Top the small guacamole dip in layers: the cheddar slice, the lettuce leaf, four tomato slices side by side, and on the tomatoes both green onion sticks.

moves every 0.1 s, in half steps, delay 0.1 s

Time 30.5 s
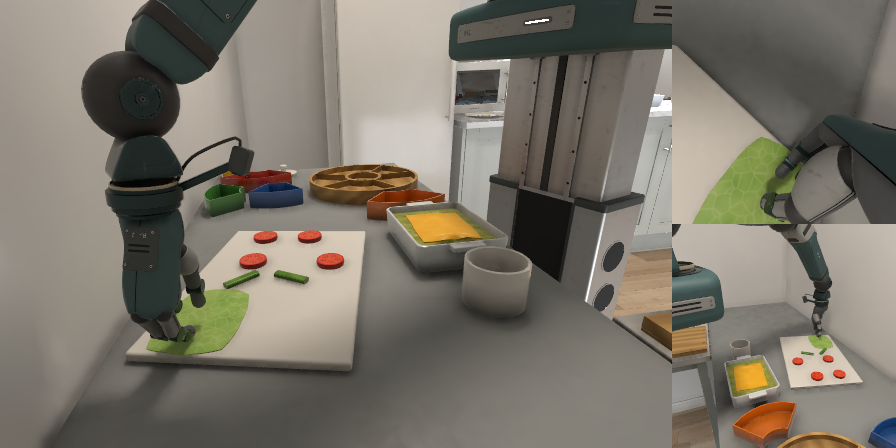C521 R454562343501583555487555418010t515529624i515565625m506544574e508445379

hold
hold
R500502500
R500502498i499500500
R499502492i500499500
R498502484500498500500
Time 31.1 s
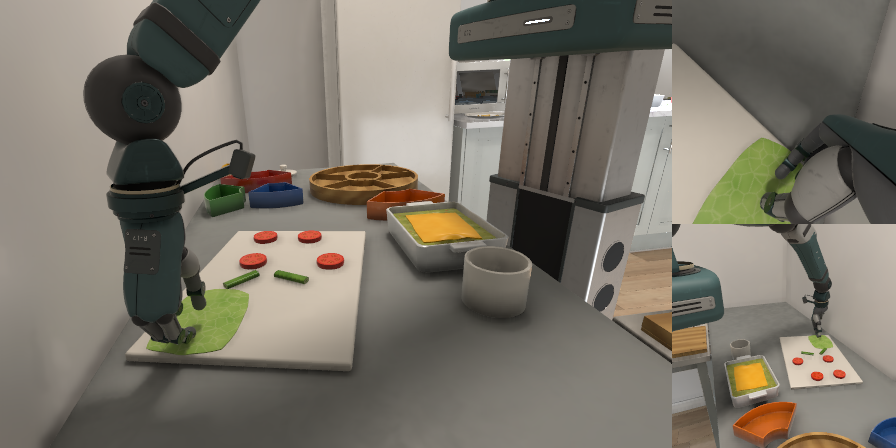C521 R454562343501583555487555417010t515529624i515564625m506544574e508445379

R497502482
R500502484500498500500
R498500490500498500500i499502500
Ri499503501
R500500500
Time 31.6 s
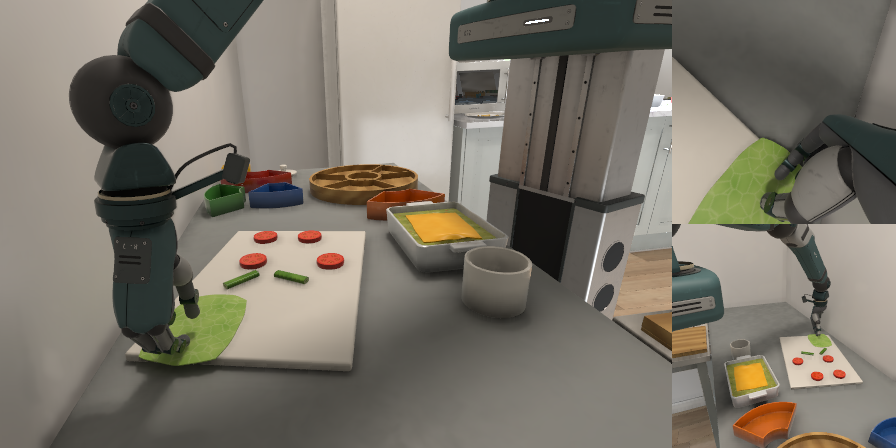C521 R453563339500583555488555417009t515529624i515563625m506543574e509449377

Ri499503501
hold
R500500498
R499498494
R500492486500498500500
R499484478i500503500
R495490466500496500500i500500499
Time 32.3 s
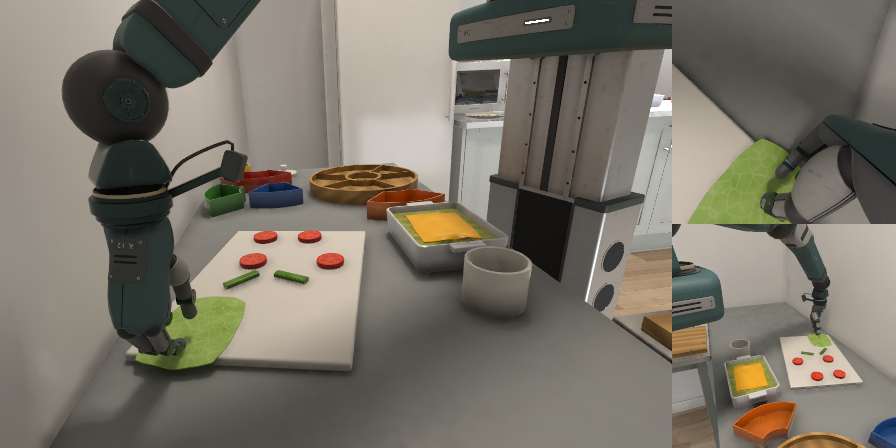C521 R453562337500583555489555417010t515529624i515565626m506544574e509449377

R496502460500494500500
R498516472i500499500
R498526488500498500500
R500524498
R500518502
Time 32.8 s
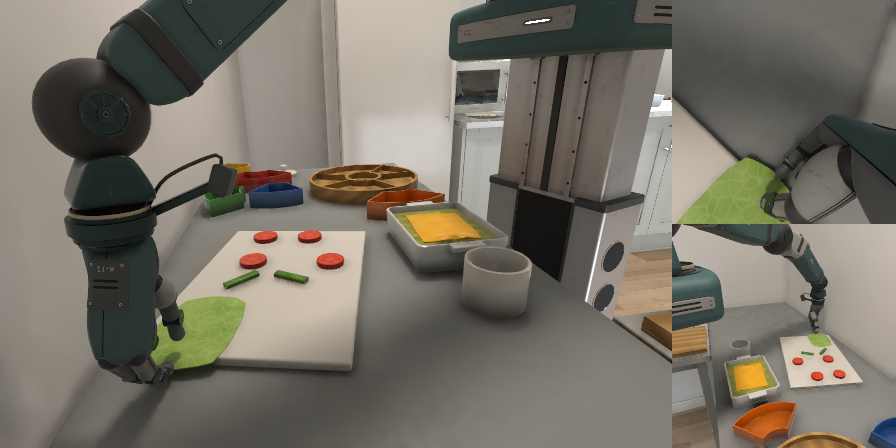C521 R453564330498583556492555417010t515529624i515565626m506544574e511460375

R499508508500502500500
R500502514
R501502518500502500500
R503502520500502500500
hold
